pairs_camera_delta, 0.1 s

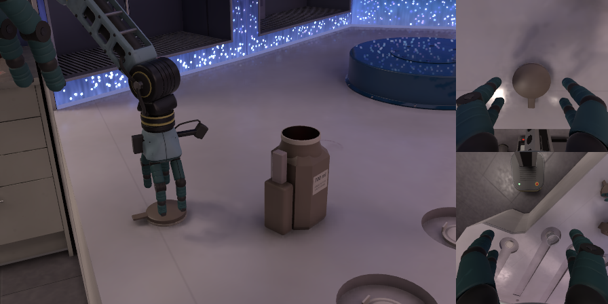R -196 -43 392, 3 91 42, 39 -40 83, 112, tips 19 -66 131, 19 66 131, -19 66 131, -19 -66 131. L -121 76 943, 2 91 42, 37 38 -85, 93, tips 19 54 131, 19 -55 131, -19 -55 131, -19 55 131. Camera 517, -3 -91 -42

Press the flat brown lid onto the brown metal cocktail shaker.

R: position x=+0 y=+0 z=+0 | L: position x=+1 y=+27 z=+14 rotation rx=+0.1 ry=+0.0 rz=-0.2 grip=-12 thumb thumb_x=+0 thumb_y=-3 thumb_z=+0 index index_x=+0 index_y=+4 index_z=+0 middle middle_x=+0 middle_y=+4 middle_z=+0 ring ring_x=+0 ring_y=-4 ring_z=+0
